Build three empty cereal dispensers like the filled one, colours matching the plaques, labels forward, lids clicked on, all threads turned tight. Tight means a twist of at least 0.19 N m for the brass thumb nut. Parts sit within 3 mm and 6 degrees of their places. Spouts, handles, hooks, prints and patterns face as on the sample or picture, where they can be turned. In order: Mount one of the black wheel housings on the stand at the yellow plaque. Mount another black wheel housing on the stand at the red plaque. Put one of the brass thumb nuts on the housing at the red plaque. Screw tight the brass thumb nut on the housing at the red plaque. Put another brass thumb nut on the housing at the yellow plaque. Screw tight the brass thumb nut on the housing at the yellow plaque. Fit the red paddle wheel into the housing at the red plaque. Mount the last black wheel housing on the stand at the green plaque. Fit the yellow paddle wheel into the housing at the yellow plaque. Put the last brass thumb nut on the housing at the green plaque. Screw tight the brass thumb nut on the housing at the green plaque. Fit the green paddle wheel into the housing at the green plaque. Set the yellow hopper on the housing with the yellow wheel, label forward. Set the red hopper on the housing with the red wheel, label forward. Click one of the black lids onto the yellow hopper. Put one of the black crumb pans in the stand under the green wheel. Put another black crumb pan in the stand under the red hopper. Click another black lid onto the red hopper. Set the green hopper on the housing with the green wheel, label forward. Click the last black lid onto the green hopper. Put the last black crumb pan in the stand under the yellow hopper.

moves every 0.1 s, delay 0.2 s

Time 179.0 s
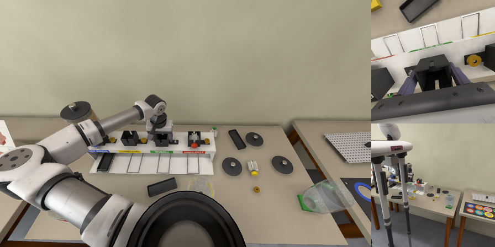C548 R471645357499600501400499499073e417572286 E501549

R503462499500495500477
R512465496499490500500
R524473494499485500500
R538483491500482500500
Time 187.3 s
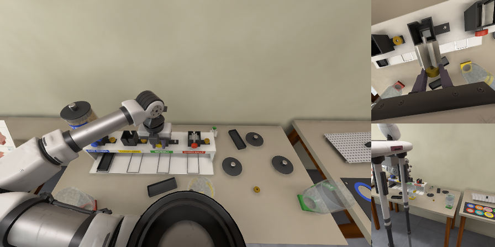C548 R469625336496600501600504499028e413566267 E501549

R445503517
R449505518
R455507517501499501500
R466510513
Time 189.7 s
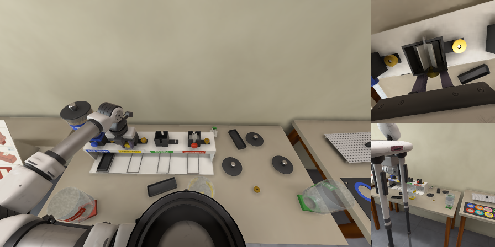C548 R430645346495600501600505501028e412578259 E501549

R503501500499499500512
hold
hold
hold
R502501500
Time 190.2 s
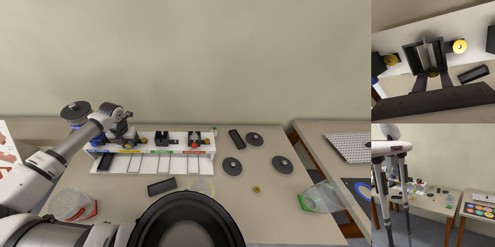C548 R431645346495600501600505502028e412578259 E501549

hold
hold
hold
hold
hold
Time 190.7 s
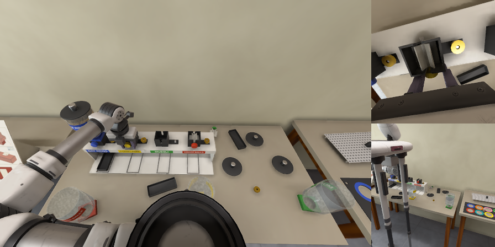C548 R431646346495600500600505502040e412578260 E501549

R499500499
hold
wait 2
R500489500
R500477500
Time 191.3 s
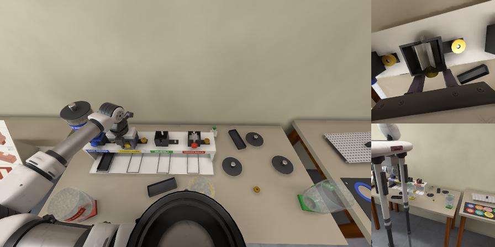C548 R431646346495600500600505502040e412578259 E501549

R501469500
R504471499500500499508
R516481496
R529492492500499500500
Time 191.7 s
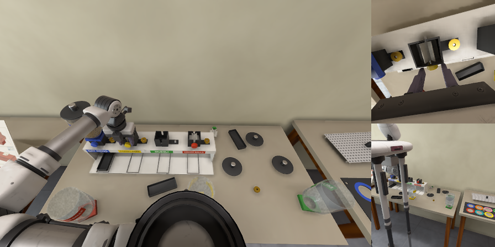C548 R432636346495600501600505502040e412574259 E501549

R542500488500499500500
R551505486500498500500
R555508485500497499500
R556508485500497499500e502508518
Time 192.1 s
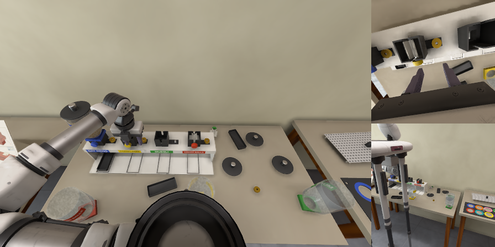C548 R444633343495600501600505503048e412571259 E501549

R555508485499497499500
R555509485499496499500
R555510486500496499500
R556510486500496499500
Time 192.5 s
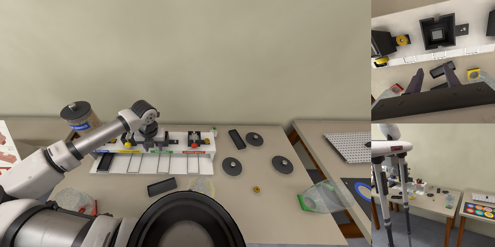C548 R470637336496600500600504508048e413574269 E501549

R556510485500495499500
R555510485500495499500
R555510486500495499500
R555510486499495499500e524516551
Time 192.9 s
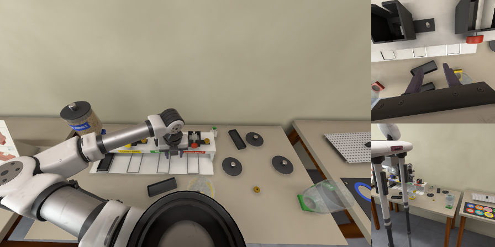C548 R490641331496600501599504514048e416576281 E501549

R555510486499494499500
R555510486500494499500
R555511486500495499500
R554511486500495499500
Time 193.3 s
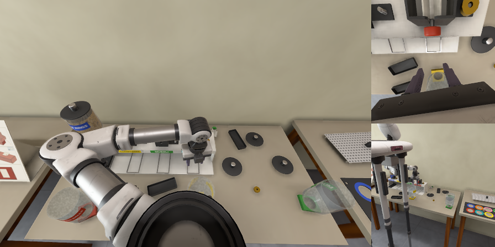C548 R513645326497600500598503521048e425581302 E501549

R554511486500495499500
R554511486500495499500
R555512486500495499500e558520536
R555512487500495499500e559521530
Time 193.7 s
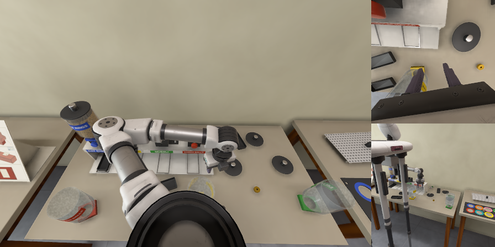C548 R535650321498600501596502528048e444587322 E501549

R554513487500496499500
R554514487500497500500
R554515487500497500500
R553516487500497499500
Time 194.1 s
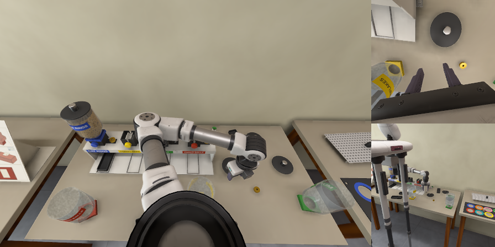C548 R561656315498600501594501535048e475596338 E501549

R549518488500497499500
R544519489
R533519492
R521516495500500499500
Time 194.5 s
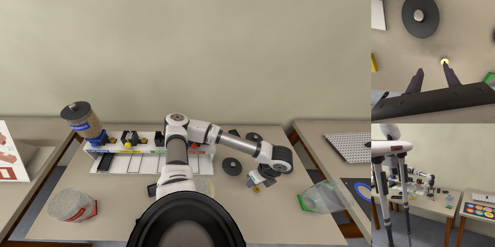C548 R581663311498600500592501538048e497602341 E501549

R510510498
hold
hold
hold
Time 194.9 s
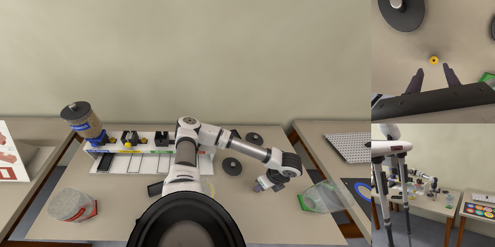C548 R587668309499600500592501538048e503604340 E501549

R500508503
R500517505
R500525504
R500527502
R500524500
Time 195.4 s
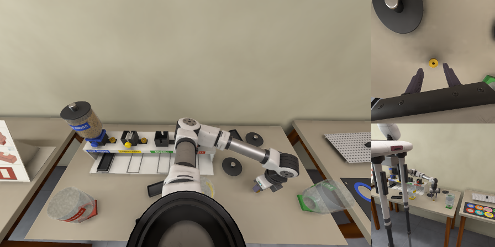C548 R587674311499600500592501538048e503607339 E501549

R500517500
R500509500
R500503500
hold
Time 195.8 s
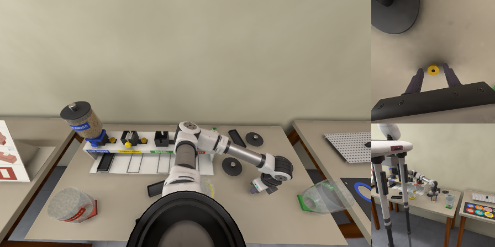C548 R587681311499600500592501538048e503610338 E501549

R500499500500500500468
hold
hold
hold
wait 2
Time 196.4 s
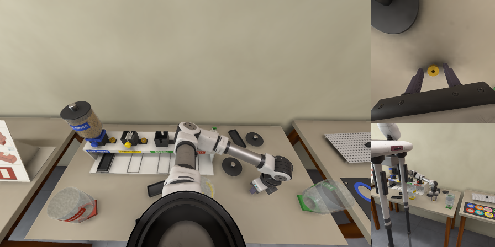C548 R587681311499600500592500538040e503610338 E501549

hold
hold
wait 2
R500489500
R499477501500499500500
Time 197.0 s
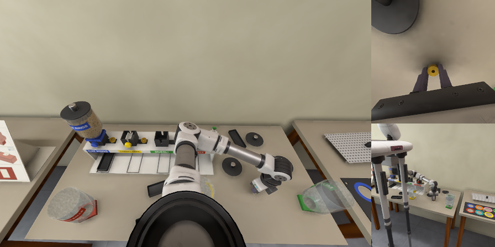C548 R587681311499600500592501538025e503610338 E501549

R492467502500495500500
R483465504500491500500
R469467508500487500500
R456472511500483500500
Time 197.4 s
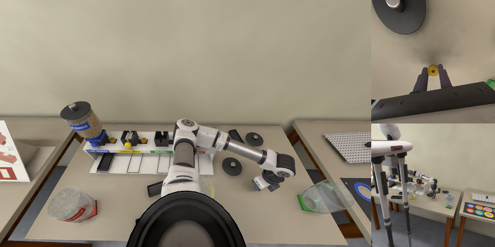C548 R584670312500600501590500544025e499605340 E501549

R449476514500481500500
R448478515500481501500
R449478517499481501500e443492485
R449477518500480501500e443492481
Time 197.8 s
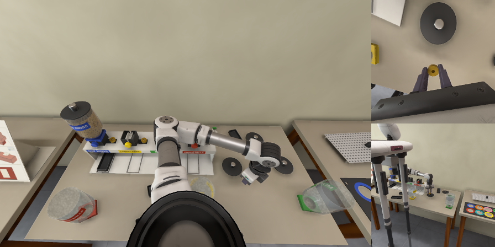C548 R564659317500600501576500565025e477601337 E501549

R450476519500480500500
R452474520500480500500
R454472521500480500500
R455470522500480501500
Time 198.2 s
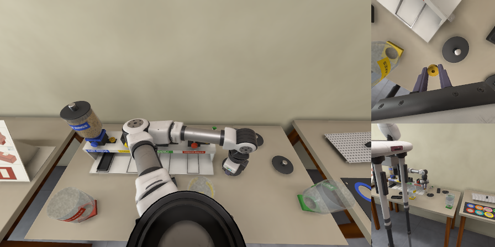C548 R546650323500600501558500582025e460598331 E501549

R456468524500480501500
R458468525500480500500
R458469526500480500500e469468473
R458470528500480501500e472466474
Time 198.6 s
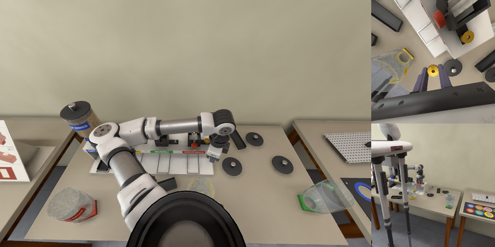C548 R526636333500600501529499596025e438590316 E501549

R457475530500481501500
R456483531500481500500
R455498532500480500500
R456512530500480500500
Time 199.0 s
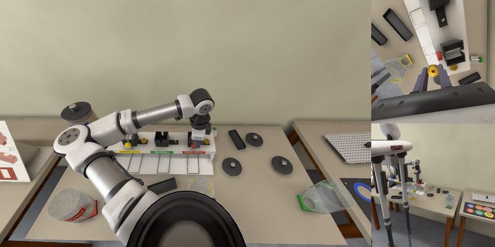C548 R510627343499600500505500600025e430581308 E501549

R461524525500481500500
R467530520500481500500
R475528514501481501500
R482522509501483501500
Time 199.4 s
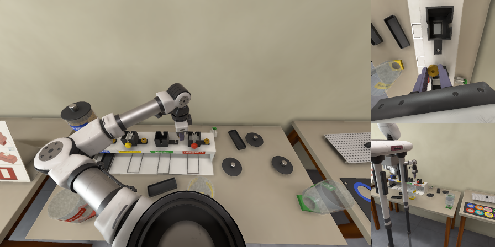C548 R493633354500600500477500597025e424583299 E501549

R491512504501489500500
R497505502500496500500
hold
hold
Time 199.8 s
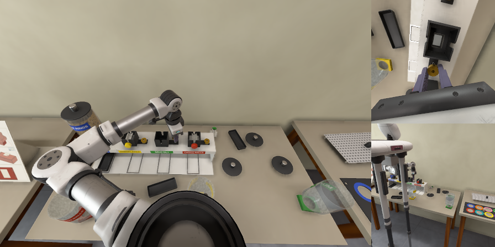C548 R486640357500600501458499591025e422587294 E501549

hold
hold
hold
R501499500
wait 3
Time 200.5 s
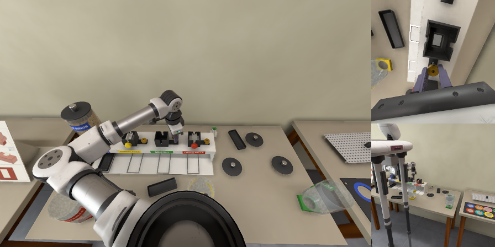C548 R487640357499600500459499591025e422587295 E501549

R498506499500498500500
R497512499501497500500
R499512499
R501508500
R502506500
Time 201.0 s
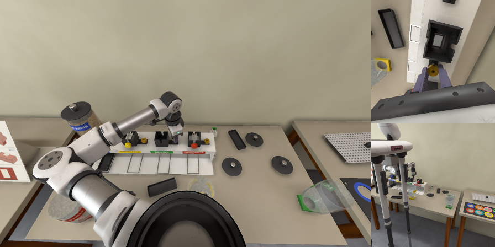C548 R486643357499600501457499590025e422588294 E501549

R502506500
R502508500e501507501
R501509499499500500500e501509500
R501506499e501507500
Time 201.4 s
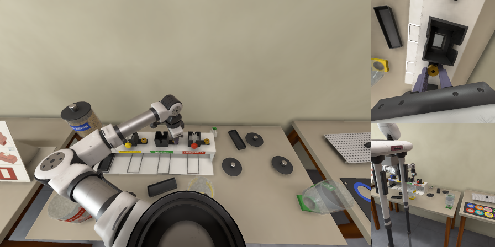C548 R486646357499600502456498590025e422590294 E501549

Re500504499
hold
hold
R501506499
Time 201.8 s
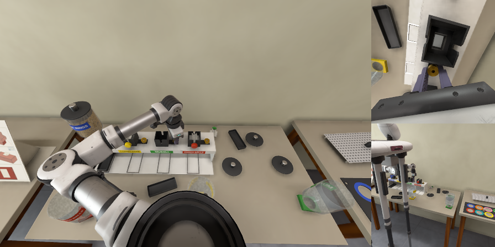C548 R486646357499600502456498590025e422591294 E501549

R500506499499504500500
R500506499499523500500
R500506499499545500500
R500506499500557501500
R500506499500560501500
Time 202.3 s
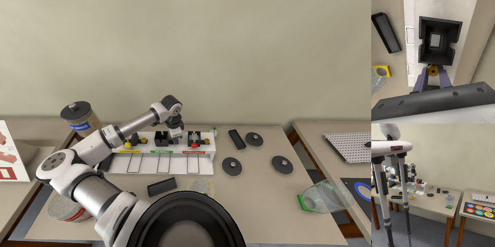C548 R486646357499600501475498597025e422590294 E501549

R500506498500560501500
R500506498500560501500
R500506498500561502500e500496501
R500506498500561502500
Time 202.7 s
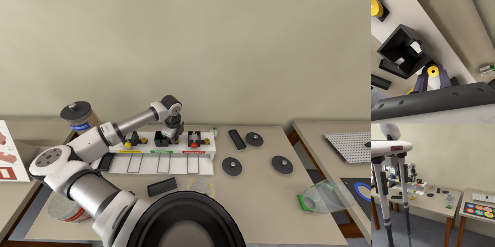C548 R486646357500600501563499578025e421584295 E501549

R500506498500560501500
R500506498499560501500
R499506498499560501500
R499506498500561501500
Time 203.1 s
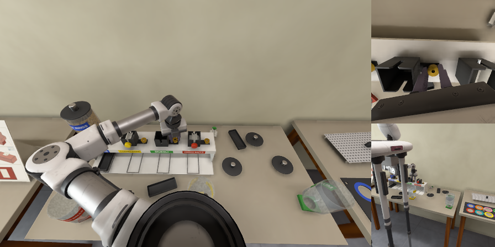C548 R486646358500600501600500505025e421582295 E501549

R499506498500560502500e500498500
R499505498500560502500
R499505498500560502500
R499505498500561502500
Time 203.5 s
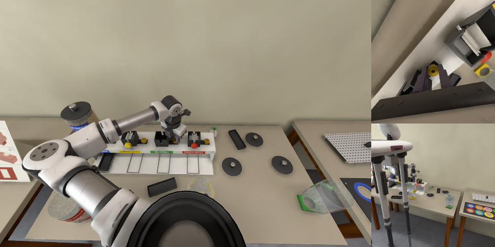C548 R487647358500600501571501429025e421581295 E501549

R499505498500560502500e500496501
R498505498500560502500e500497501
R498505498500560502500e500497501
R498505498501560502500e500497500
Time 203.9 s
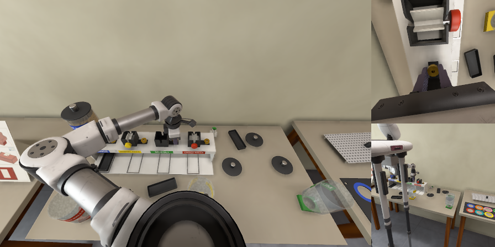C548 R487646357500600501495501400025e422577296 E501549

R498505499501560502500
R499505499501561501500
R499505499500561501500
R499505499500560501500
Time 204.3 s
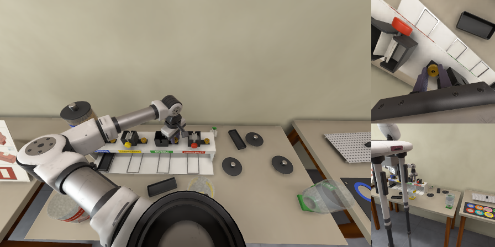C548 R487646357500600501422500437025e422575296 E501549

R499505499501560501500e500500500
R499505499501560501500
R499505499501560501500
R499505499500556501510e501499501
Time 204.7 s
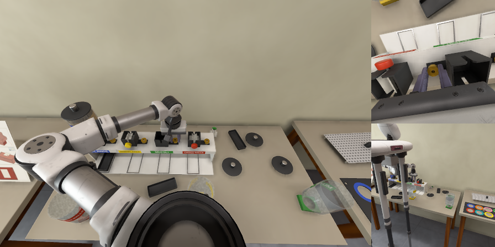C548 R486648357500600501400500505025e422575296 E501549

R499505499500537501509e500501500
R500505499500516501500e499503499
hold
hold
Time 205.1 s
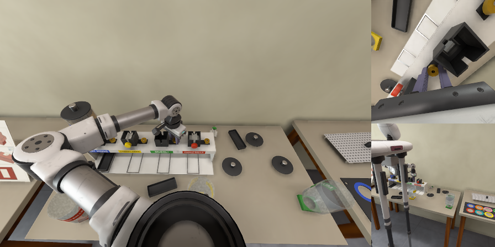C548 R486647357500600501423500563025e422574296 E501549

hold
hold
hold
hold
hold
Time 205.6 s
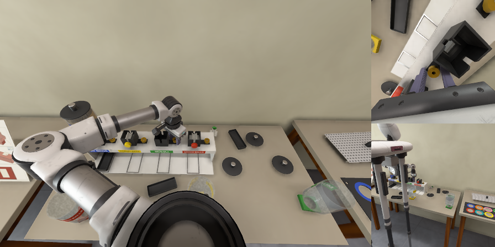C548 R486647357499600501423499564034e422573296 E501549

R500500500500477500500
R500500500500453500500
R500500500500441500500
R500500500500441499500
R500500500500441499500e499507499
